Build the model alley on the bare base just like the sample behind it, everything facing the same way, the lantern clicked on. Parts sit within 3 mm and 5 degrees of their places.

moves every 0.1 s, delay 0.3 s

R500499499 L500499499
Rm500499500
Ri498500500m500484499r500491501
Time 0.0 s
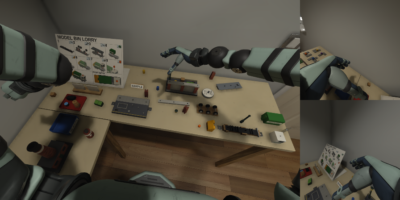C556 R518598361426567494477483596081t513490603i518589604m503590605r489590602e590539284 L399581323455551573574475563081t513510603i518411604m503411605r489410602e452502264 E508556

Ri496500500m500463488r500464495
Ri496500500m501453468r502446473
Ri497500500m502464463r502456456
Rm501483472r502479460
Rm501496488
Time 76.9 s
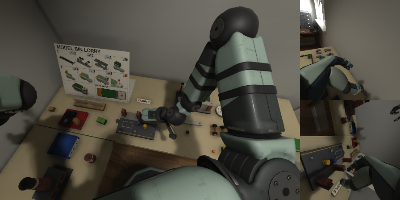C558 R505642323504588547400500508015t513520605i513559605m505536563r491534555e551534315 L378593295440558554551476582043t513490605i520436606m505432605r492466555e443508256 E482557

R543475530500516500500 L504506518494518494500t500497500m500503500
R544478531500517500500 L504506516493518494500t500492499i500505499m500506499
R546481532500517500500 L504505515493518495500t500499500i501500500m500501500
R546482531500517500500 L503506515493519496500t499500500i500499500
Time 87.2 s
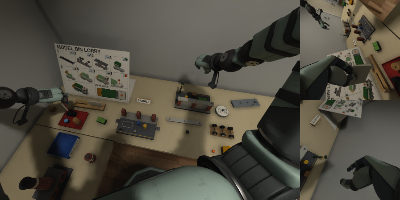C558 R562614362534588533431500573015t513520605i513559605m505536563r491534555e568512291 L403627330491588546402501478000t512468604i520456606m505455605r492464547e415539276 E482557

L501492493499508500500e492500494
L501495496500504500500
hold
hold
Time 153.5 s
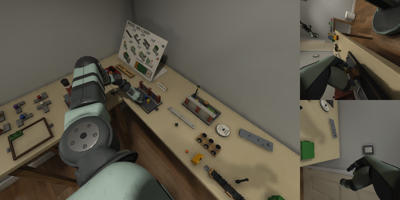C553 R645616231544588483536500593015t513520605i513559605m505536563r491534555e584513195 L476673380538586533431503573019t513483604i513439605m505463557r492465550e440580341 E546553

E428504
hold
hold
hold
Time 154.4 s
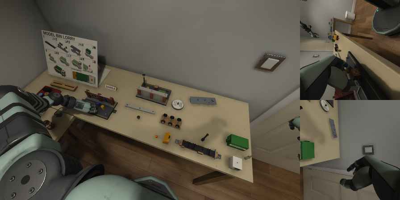C555 R631615294547588504492500600015t513520605i513559605m505536563r491534555e591513235 L414672355520586546407503536020t513483604i513438605m505464562r492466555e398580304 E521555

L506477497499499500500
L519471494497497501500
L531471490495495502500
L542474488493493503500
L548478486491492503500
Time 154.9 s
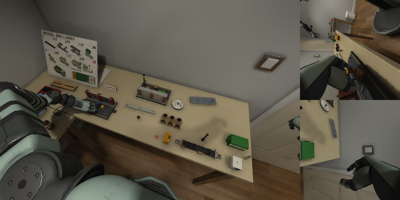C555 R631615294547588504492500600015t513520605i513559605m505536563r491534555e591513235 L418665354520587545406503534020t513483604i513437605m505464562r492466555e400570306 E521555

L552482485490491503500
L554485484490491503500e530468509
L556487484490492503500
L556488484490492502500
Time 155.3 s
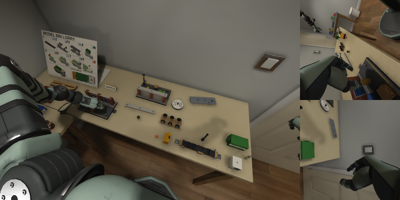C555 R631615294547588504492500600015t513520605i513559605m505536563r491534555e591513235 L436656349512593536403503524020t513483604i513437605m505464562r492466555e411551312 E521555

L556490484489492501500
L556491484489492501500
L556492485490492501500
L555492485490491500500
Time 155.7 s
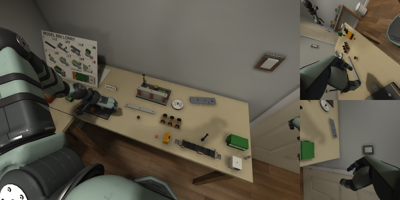C555 R631615294547588504492500600015t513520605i513559605m505536563r491534555e591513235 L459652342505597523401502512020t513483604i513437605m505464562r492466555e424542315 E521555

L556493485490491500500
L556494485490492500500
L556495485490492499500
L555495485489491499500
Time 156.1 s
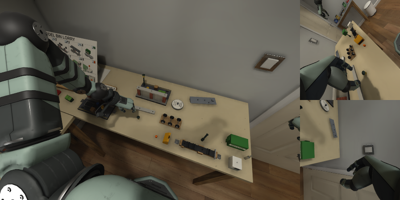C555 R631615294547588504492500600015t513520605i513559605m505536563r491534555e591513235 L479649337502599510400502501020t513483604i513437605m505464562r492466555e438537317 E521555

L555496485489491499500
L554496485490491498500
L555497485490491498500
L555497485490492498500
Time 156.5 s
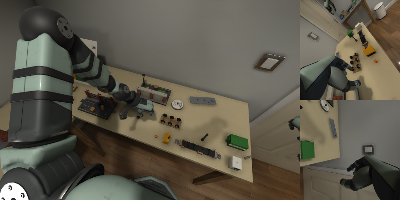C555 R631615294547588504492500600015t513520605i513559605m505536563r491534555e591513235 L503648330501600495401501488020t513483604i513437605m505464562r492466555e452537319 E521555

L554498485490492497500
L555498485490491497500
L554499485490491497500
L554500485491492497500
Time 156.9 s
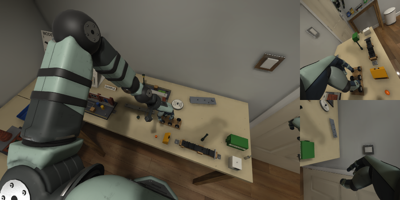C555 R630615294547588504492500600015t513520605i513559605m505536563r491534555e590513235 L529646323506598479403501475020t513483604i513437605m505464562r492466555e466540319 E521555

L553502485491492496500
L553503485491491496500
L547504486492492496500
L539505488493494496500
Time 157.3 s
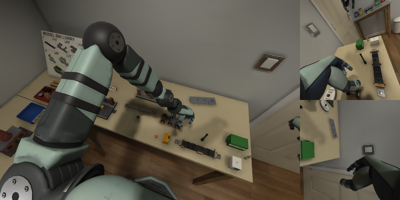C555 R630615294547588504492500600015t513520605i513559605m505536563r491534555e590513235 L549646317512594468406500465020t513483604i513437605m505464562r492466555e479547317 E521555

L525507492495496497500
L512509496
L503508498500499499500
hold
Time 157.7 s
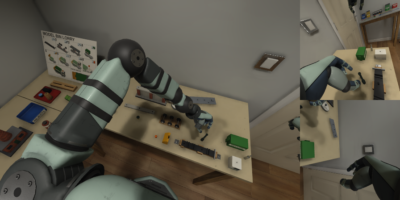C555 R630616294547588504492499600015t513520605i513559605m505536563r491534555e590513235 L568648312520589459411500455020t513483604i513437605m505464562r492466555e488556316 E521555

L498501499
hold
hold
hold
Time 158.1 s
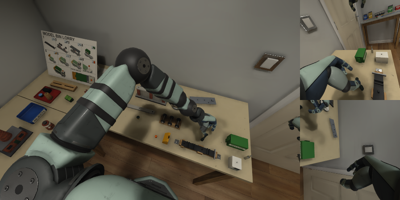C555 R630615294547588504492500600015t513520605i513559605m505536563r491534555e590513235 L570651311522588458411500454020t513483604i513437605m505464562r492466555e489558316 E521555

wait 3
L497500500
hold
L497499500
hold
hold
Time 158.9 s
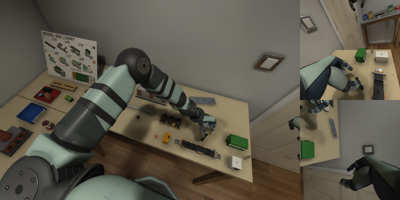C555 R630615294547588504492500600015t513520605i513559605m505536563r491534555e590513235 L570651311522588458411500454020t513483604i513437605m505464562r492466555e489558316 E521555

L499501499
L501506497
L503513496
L502520496
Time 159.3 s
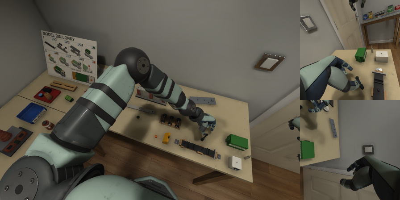C555 R630615294547588504492500600015t513520605i513559605m505536563r491534555e590513235 L570651311522588458411500454020t513483604i513437605m505464562r492466555e488558316 E521555

L500524498
L499528499
L499529500
L499525499
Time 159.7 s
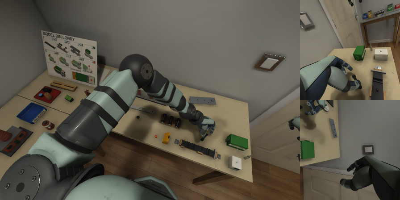C555 R630615294547588504492499600015t513520605i513559605m505536563r491534555e590513235 L571660310521588458411500454020t513483604i513437605m505464562r492466555e491565316 E521555

L498518499
L498510499
L499504499
hold
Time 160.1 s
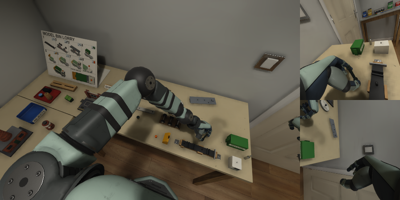C555 R630615294547588504492500600015t513520605i513559605m505536563r491534555e590513235 L571670310521588458411500454020t513483604i513437605m505464562r492466555e492574315 E521555

hold
L499499500
hold
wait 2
L498504500t500497500i500503500
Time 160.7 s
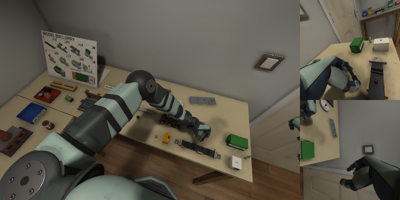C555 R630615294547588504492499600015t513520605i513559605m505536563r491534555e590513235 L571671310522588458411500454020t513483604i513437605m505464562r492466555e493576315 E521555

L498509500t500494500i500507500
L498511500t500490500i500510500
L499509499t500494500i500507500
L499505500t500496499i500505499m500500499r500500499
Lt500502500i500501500m500499500r500501500
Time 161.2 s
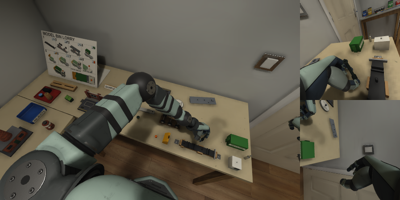C555 R630615294547588504492500600015t513520605i513559605m505536563r491534555e590513235 L571674311522588458411500454010t513477604i513445605m505464562r492466555e493578315 E521555

Lt500499500i500503500
Lt500498501m500500501r500500501
hold
Lt500500501
Lt500496499i501506499m500500499r500500499
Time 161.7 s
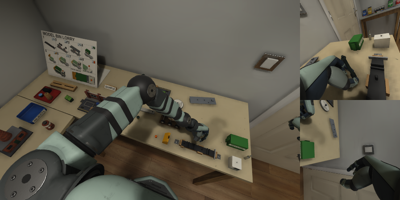C555 R630615294547588504492500600015t513520605i513559605m505536563r491534555e590513235 L571676311521588458411500454007t513475604i513448605m505463562r492467555e493580315 E521555

Lt500494498i501507498m500500497r500500497
Lt500493498i501508498
Lm500500497
Lt501494498m500500497r500500498
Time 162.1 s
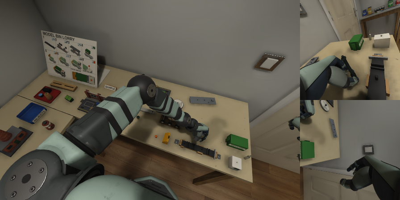C555 R630615294547588504492500600015t513520605i513559605m505536563r491534555e590513235 L571676311522588458411500454004t513474605i513451605m505463562r492466555e493580315 E521555

Lr500500498
Lt501495499i501505499m500500497r500500498
Li501504499r500499498
L499498499i501505498
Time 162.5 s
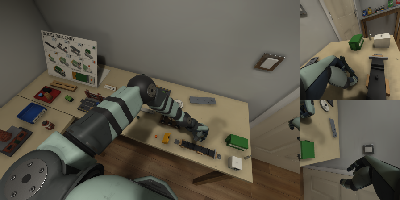C555 R630615294547588504492500600015t513520605i513559605m505536563r491534555e590513235 L571676311522588458411500454003t512473604i513452605m505463558r492466552e493580315 E521555

L498488499t500496499i500504499
L496478500t501497499i500503499m500500501e495483505
L487475503500497500500t501498499i500502499r500500501e488477508
L474478506500494500500i500502499m500500502r500500502e479475512
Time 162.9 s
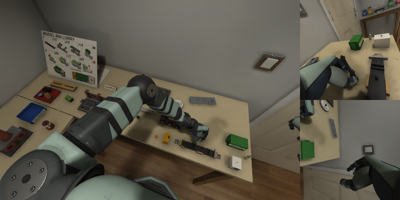C555 R630615294547588504492500600015t513520605i513559605m505536563r491534555e590513235 L571674310522588458411500454003t513473604i514452605m506463556r492465550e493578315 E521555

L459481510500490500500t500498500m500500502e472474514
L449485512500487500500t500494499i501505499e465476515
L444488513500486500500t500493498i501506498m500500499r500500499
L443490513500485500500m500500498r500500498
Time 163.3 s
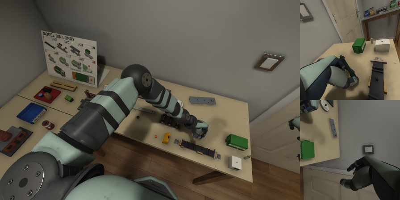C555 R630615294547588504492499600015t513520605i513559605m505536563r491534555e589513235 L564665312524588460414500449004t513474604i513451605m506463558r492465551e484567320 E521555

L443492514500485500500t501495499
L444493514500485500500
L443494513500486500500t501494499
L443494513500486500500m500500499
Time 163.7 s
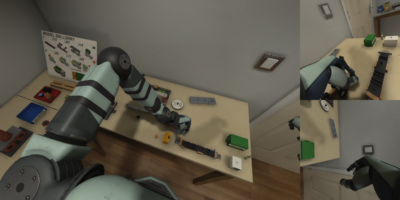C555 R630615294547588504492500600015t513520605i513559605m505536563r491534555e590513235 L539661319533589467428500430003t513473604i513452605m506463557r492465550e468560325 E521555

L443495514500485500500r500500499
L443496513500485500500t500495499
L444497513500485500500t500496499i500504499r499500500
L444498513500486500500t500497499i500503499m500500501r500500501
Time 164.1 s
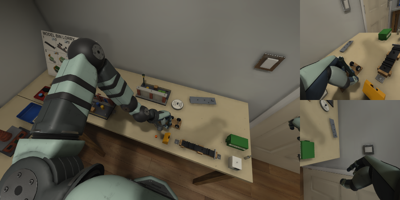C555 R631615294547588504492499600015t513520605i513559605m505536563r491534555e590513235 L516658325539589475444500417003t513473605i513452605m506463556r492465550e449557326 E521555

L444498513501486500500i500502500m500500502r500500502
L444498513501485500500t500498500r500500502e453499484
L444498513500485500500i500502500m500500502r500501502e455499480
L444499513500485500500m500500502r500501502e458498478
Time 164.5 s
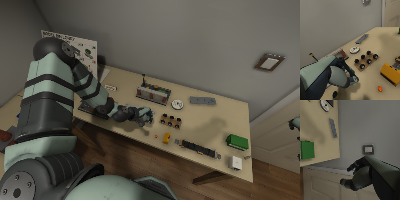C555 R631615294547588504492500600015t513520605i513559605m505536563r491534555e591513235 L493658332543589484463501407003t513473605i513451605m506463557r492465550e430556322 E521555

L444500513500485501500t500498499m500500502
L444500513500485501500i500502499r500500502
L445500514501485501500m500500502
L445502514501485500500
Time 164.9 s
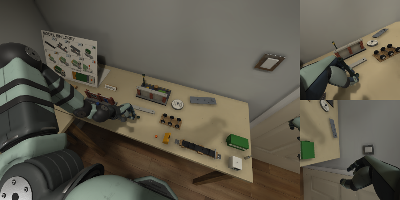C555 R631615294547588504492500600015t513520605i513559605m505536563r491534555e591513235 L473657337546589492481501402004t513474605i513451606m506463559r492466552e412555313 E521555

L446503513501486500500
L448504512500486500500
L459506509500489501500t500497499i500503499
L471509507500492501500t500496499m500500499r500500499
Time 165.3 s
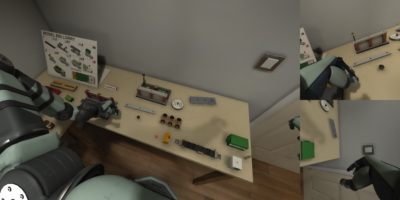C555 R631615294547588504492500600015t513520605i513559605m505536563r491534555e591513235 L450658344546589502502501400004t513474604i513451605m506463561r491466554e403554306 E521555

L484512503
L494514500500498500500t501495499i501505499m500500498r500500498
L500514499m500500498
L501512499m500500498
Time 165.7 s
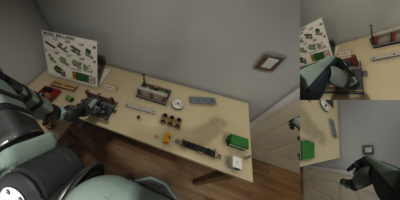C555 R631615294547588504492500600015t513520605i513559605m505536563r491534555e591513235 L435661348545589508516501401003t513473604i513451605m506463561r491466554e400556304 E521555

L501507499t500496499r500499499
Lt500497499i500504498
L501500499i500503499
Lt500498500i500502499r500500501
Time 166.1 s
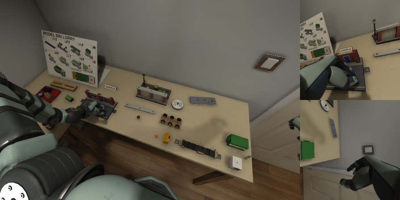C555 R631615294547588504492500600015t513520605i513559605m505536563r491534555e591513235 L434667348545589509517501402003t513473604i514452606m506463558r491466552e398562303 E521555

L500500499t500497500m500500501
Li500503499
hold
Li500502499
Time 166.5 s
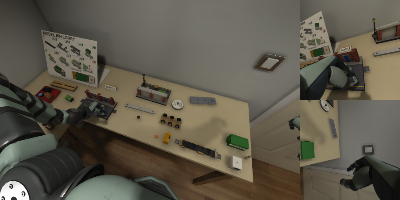C555 R631615294547588504492500600015t513520605i513559605m505536563r491534555e591513235 L434668348545589509517501402004t513474605i513452605m506463558r491465552e398562303 E521555

Lt500498499
Li500501500m500500501r500501501
hold
Lt500496499i500503499
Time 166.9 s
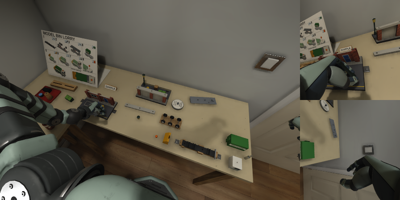C555 R631615294547588504492500600015t513520605i513559605m505536563r491534555e591513235 L434668348545589509517501402004t513474605i513452605m506463559r491465552e398562303 E521555

L501499498i501504499
L502499498t500497500m500500499
Lr500500499
Li500503499
